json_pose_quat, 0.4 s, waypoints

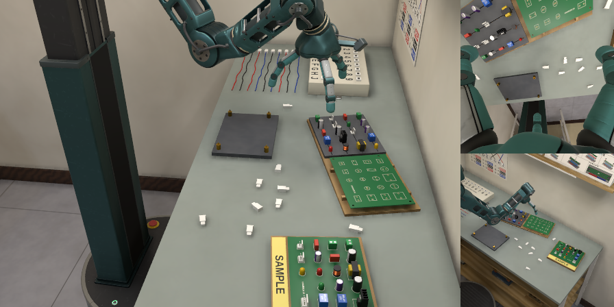R 518 -117 212, -1 1 -100, -61 -79 0, 148, tips 0 -101 142, 87 50 142, -87 50 142. Base. Camera 546 -1153 715, -18 82 -55, 98 20 -4
{"arm": {"position": [0.518, -0.117, 0.212], "rotation": [0.002, -0.947, 0.322, 0.003], "gripper": 0.148, "thumb": [0.000, -0.101, 0.142], "index": [0.087, 0.050, 0.142], "middle": [-0.087, 0.050, 0.142]}, "base": [0.000, 0.000, 0.000]}

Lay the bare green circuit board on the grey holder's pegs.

{"arm": {"position": [0.645, -0.192, 0.289], "rotation": [0.002, -0.927, 0.375, 0.000], "thumb": [0.000, -0.101, 0.141], "index": [0.087, 0.050, 0.141], "middle": [-0.087, 0.050, 0.141]}}
